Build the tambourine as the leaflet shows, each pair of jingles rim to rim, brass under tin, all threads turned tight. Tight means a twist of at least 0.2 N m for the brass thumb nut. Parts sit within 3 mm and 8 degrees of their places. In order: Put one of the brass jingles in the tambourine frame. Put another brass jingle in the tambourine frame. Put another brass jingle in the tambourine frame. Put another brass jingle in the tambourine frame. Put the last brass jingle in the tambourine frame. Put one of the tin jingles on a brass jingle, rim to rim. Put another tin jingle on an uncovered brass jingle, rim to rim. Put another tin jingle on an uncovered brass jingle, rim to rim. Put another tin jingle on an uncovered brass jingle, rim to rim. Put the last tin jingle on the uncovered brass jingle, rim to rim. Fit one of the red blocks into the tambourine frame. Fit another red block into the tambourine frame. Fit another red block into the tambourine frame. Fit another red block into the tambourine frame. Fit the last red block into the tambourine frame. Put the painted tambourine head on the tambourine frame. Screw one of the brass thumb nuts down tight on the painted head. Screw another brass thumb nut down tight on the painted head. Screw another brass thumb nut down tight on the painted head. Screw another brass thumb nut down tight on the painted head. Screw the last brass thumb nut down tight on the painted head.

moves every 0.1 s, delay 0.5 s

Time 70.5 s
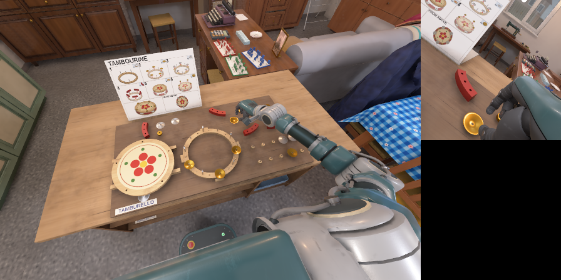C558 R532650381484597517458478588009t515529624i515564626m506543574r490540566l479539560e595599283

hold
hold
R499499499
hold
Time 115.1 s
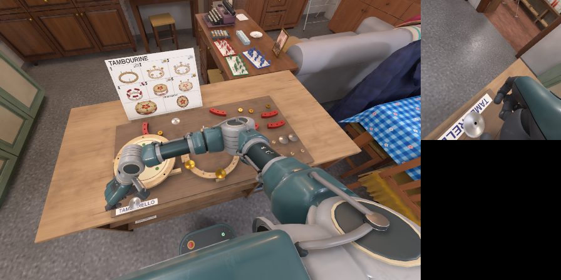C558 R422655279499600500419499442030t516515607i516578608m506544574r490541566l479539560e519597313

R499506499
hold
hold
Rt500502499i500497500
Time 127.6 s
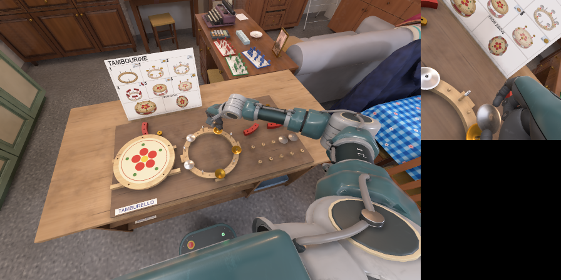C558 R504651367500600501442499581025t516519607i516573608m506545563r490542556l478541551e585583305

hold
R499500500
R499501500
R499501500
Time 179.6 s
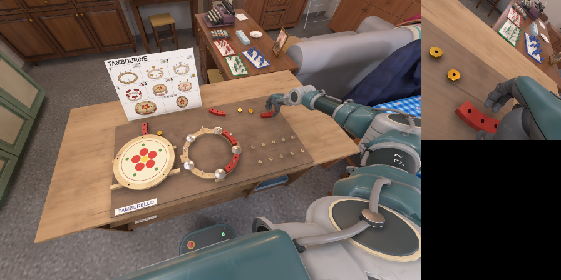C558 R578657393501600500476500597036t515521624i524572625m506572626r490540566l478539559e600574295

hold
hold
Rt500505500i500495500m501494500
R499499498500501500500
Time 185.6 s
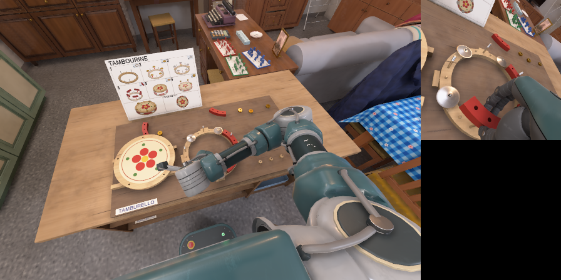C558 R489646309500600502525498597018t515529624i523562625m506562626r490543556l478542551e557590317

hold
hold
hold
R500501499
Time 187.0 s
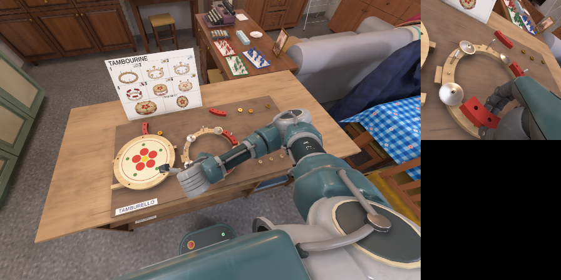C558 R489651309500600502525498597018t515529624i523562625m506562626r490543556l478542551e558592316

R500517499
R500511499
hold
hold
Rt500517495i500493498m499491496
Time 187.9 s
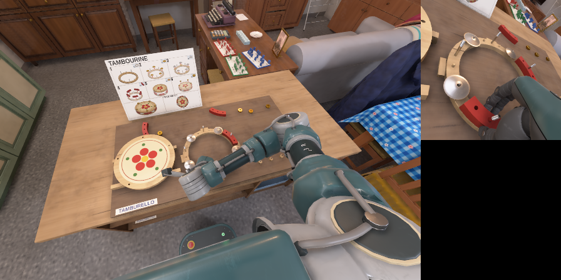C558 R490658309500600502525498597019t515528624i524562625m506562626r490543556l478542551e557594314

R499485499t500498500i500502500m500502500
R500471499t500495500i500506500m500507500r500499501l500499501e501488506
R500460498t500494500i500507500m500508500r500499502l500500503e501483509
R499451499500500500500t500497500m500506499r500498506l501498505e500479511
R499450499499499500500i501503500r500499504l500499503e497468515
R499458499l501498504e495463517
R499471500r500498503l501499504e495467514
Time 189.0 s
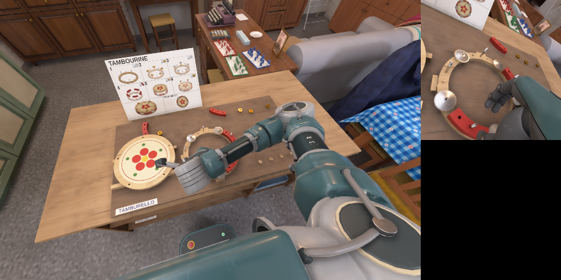C558 R489636308499600501524499597036t515521624i524572625m506572625r490541561l478540555e556581321

Rr500501501
Rr500501501 B500503500
Rr500501501 B500512500
R499499498500500500500 B500525500
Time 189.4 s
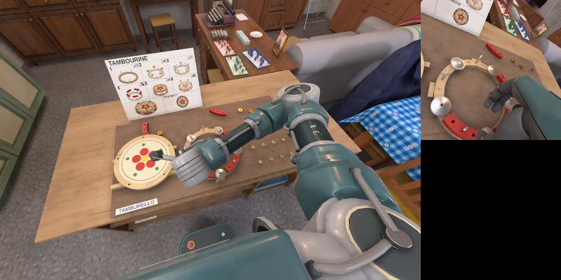C558 R489630309499600501524499597036t515521625i524572625m506572625r490539564l479539559e555576323

R497499498 B500539500
B500551500
B500560500
B500565500
B499567500
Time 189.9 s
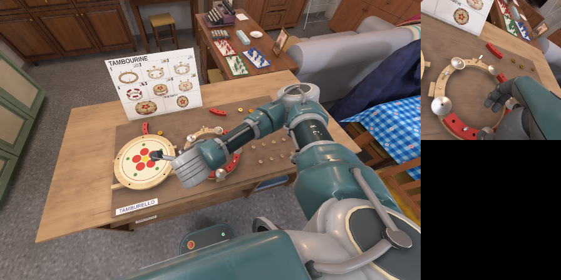C558 R489631308499600501524499597036t515521625i524572625m506572625r490540566l478539560e554576323

B499567500
B500563500
B500557500
B500547500
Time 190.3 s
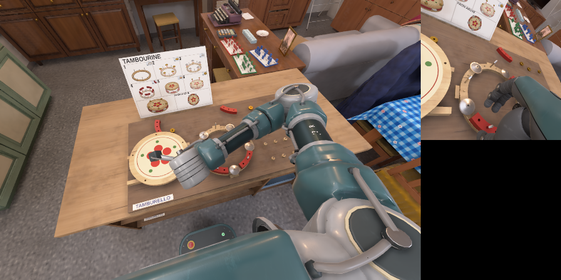C558 R488630308500600501524499597036t515521625i524572625m506572625r490540566l478539560e553576323

B500536500
B500522500
hold
hold
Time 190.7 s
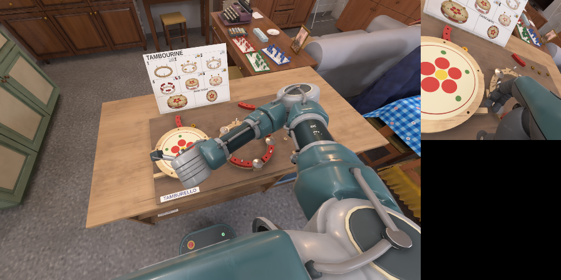C558 R490630309500600501524499597036t515521625i524572625m506572625r490540566l478539560e555576323

hold
hold
hold
hold
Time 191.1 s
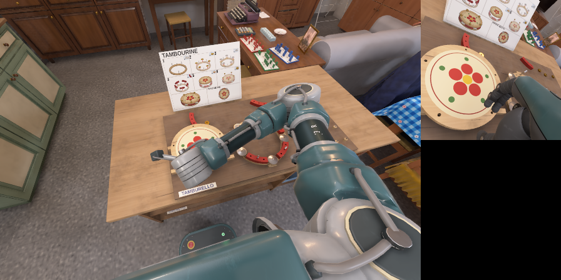C558 R490630309500600501524499597036t515521625i524572625m506572625r490540566l478539560e557576323

hold
hold
hold
hold
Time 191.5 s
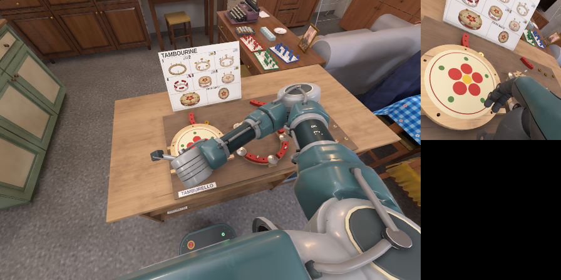C558 R489630308499600501524499597036t515521625i524572625m506572625r490540566l478539560e555576323

R498499500
R494499503500500501500e502502499
R490498507499499502500e503505497
R486498512499499503500e505509496
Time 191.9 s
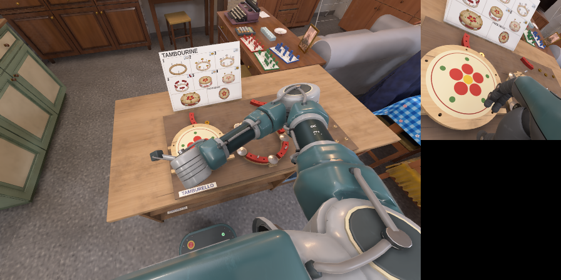C558 R489630309500600501524499597036t515521625i524572625m506572625r490540566l478539560e555576323

R484496517499499504500e506510495
R482495523499499505500e507512494
R481493530499499505500e508514493
R483492536499499506500e509516491
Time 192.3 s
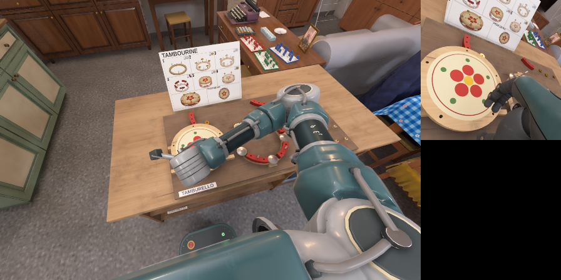C558 R488630310499600501524500597036t515521625i524572625m506572625r490540566l478539560e555576323

R487489543500500506500e511516490
R493489549501500506500e512519488
R501489555501501505500e513520486
R511490560502501504500e514521484
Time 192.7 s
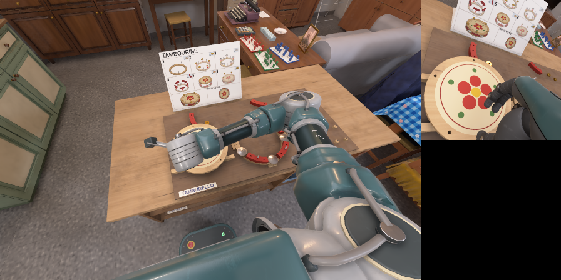C558 R482629317493600499523503597036t515521625i524572625m506572625r490540566l478539560e557580321

R522491563502502503500e515519484
R534494564503503502500e515519483
R546497563503504501500e516518482
R557500559503504499500e516517481
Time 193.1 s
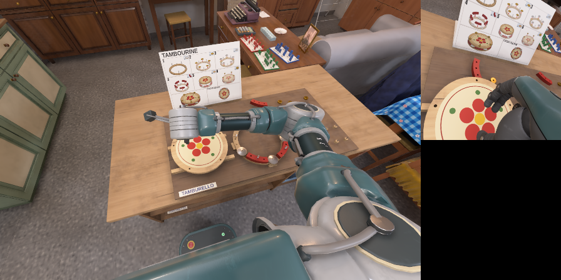C558 R477625335486599497522506597036t515521625i524572625m506572625r490540566l478539560e560586317

R565504554503504497500e515516481
R572507547502504496500e514515481
R576510539502505495500e514513481
R577512531501505494500e513511482
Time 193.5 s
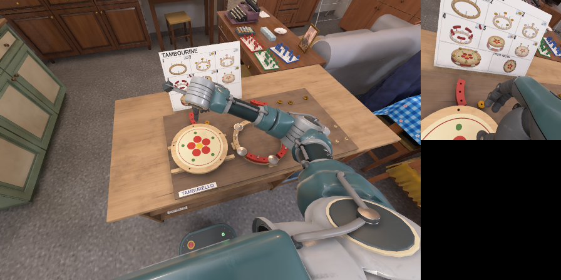C558 R487622361483599499525505597036t515521625i524572625m506572625r490540566l478539560e565594311

R574513523501504494500e512510484
R570513516500504494500e511508485
R563513510499503494500e509507487
R553511505499503494500e507505489
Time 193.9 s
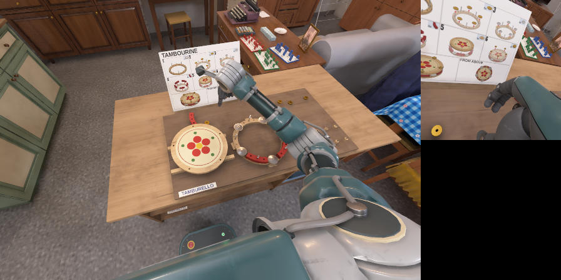C558 R514624382487599501530503595036t515521625i524572625m506572625r490540566l478539560e571600304

R542509502499502495500e506504492
R530506500500502497500e505502494
R518503499500501498500e503501496
R507501499
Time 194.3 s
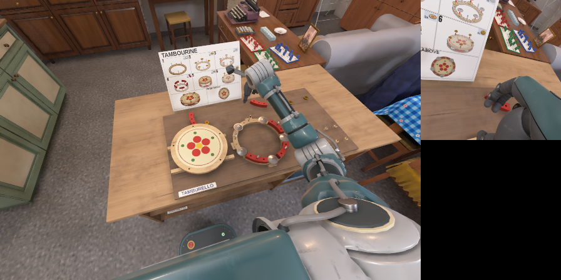C558 R546630392496600501536501593036t515521625i524572625m506572625r490540566l478539560e576605296

R501499499
hold
hold
hold
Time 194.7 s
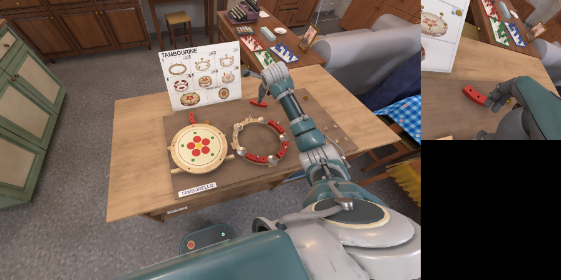C558 R559633392500600500538500593036t515521625i524572625m506572625r490540566l478539560e578606294

hold
hold
R499498499
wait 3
R502503507
R505509517
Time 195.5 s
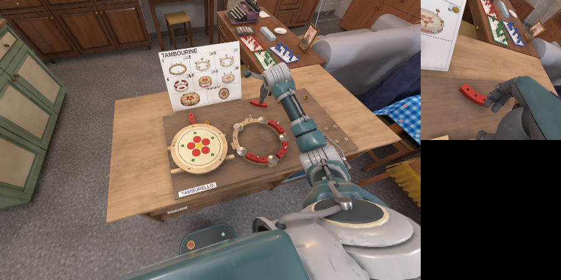C558 R560634392501600500538500593036t515521625i524572625m506572625r490540566l478539560e579606293

R509516532
R512522541
R513530542
R511535535
R506532520
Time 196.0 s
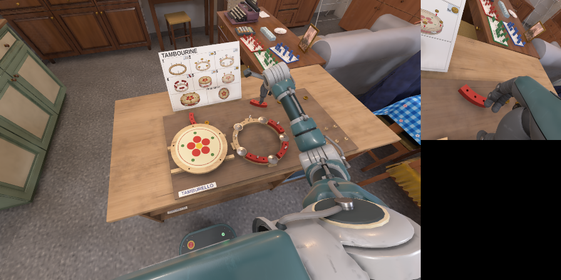C558 R561634395501600500538500593036t515521625i524572625m506572625r490540566l478539560e578606294

R502523508
R500513500
hold
hold
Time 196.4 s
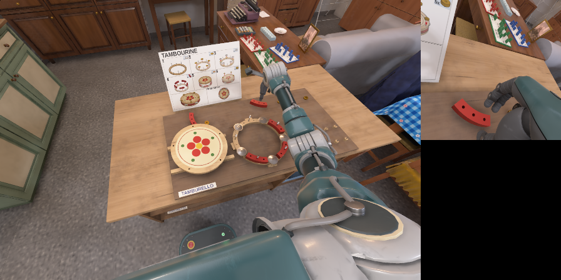C558 R566645410500600499537501593036t515521625i524572625m506572625r490540566l478539560e570602303

hold
R499505498
R499512498
R499517498
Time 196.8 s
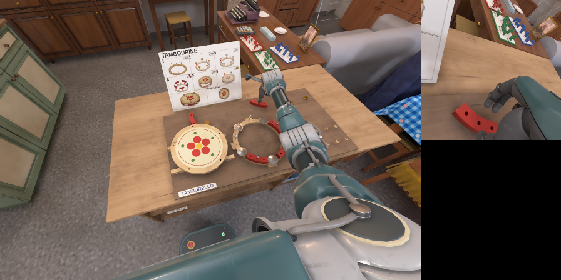C558 R567653414501600499537501593036t515521625i524572625m506572625r490540566l478539560e564600308

R499517498
R499514498
R499510498
hold
hold
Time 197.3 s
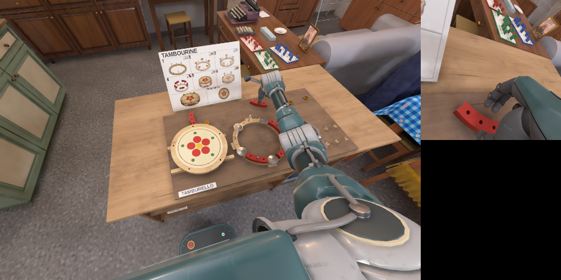C558 R567656414501600499537500593036t515521625i524572625m506572625r490540566l478539560e563600308

hold
hold
hold
Rt500503500i500497500m500498500
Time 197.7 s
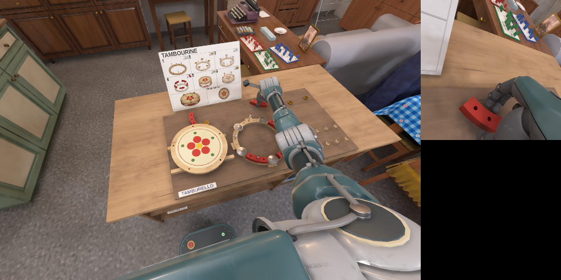C558 R567662414501600499537500593036t515521625i524572625m506572625r490540566l478539560e561601308

R499499498500501500500t500506500i500495500m500496500
Ri500495500m500496500
Rt500505500i500495500m500496500
Rt500505500i500495500m500496500
Rt500504500i500495500m500496500
Rt500499500i500499500m500495500
R500498498t501505498i499497499m500498499
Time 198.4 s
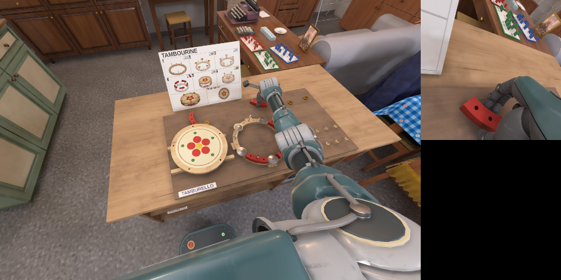C558 R566662414501600499538500592029t515525625i524569625m506570625r490540566l478539560e561601308

R500494498t501515496i499493498m500496498r500500498l501501498
R500488498t502524492i498490496m500493496r500500497
R499478498501503500500t502523492i498489496m499491496r500500497l501500497
R498469496500507500500i498488496m499490496r500500497l500500497
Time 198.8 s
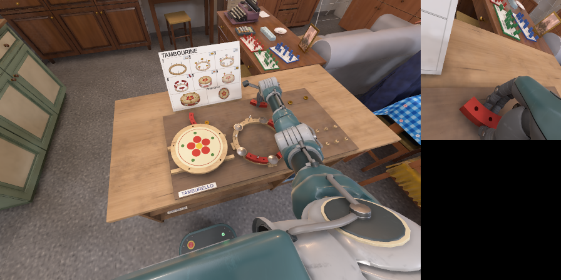C558 R566662414501600499538500592022t515529625i524565626m506566625r490540566l478539560e561601308

R493460488500515500500r500500497
R486457477500521500500r500500497l500500498
R476470461500525500500r500500497l501501498
R468486450500526500500
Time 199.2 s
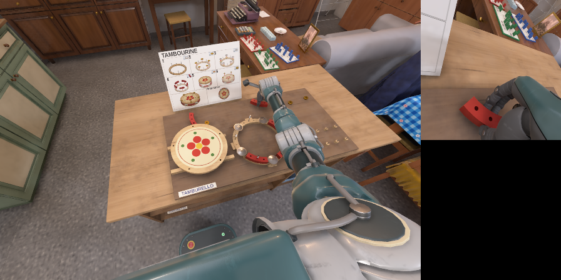C558 R567660414501600499538500592019t515530624i524564625m506565625r490540564l479540558e561601308

R464498444499527500500r500501498l500501498e491525481
R463499443499527500500e486522483
R464500443499526500500e482521484
R465501444499525500500t502521493r500501498l500501498e478521485
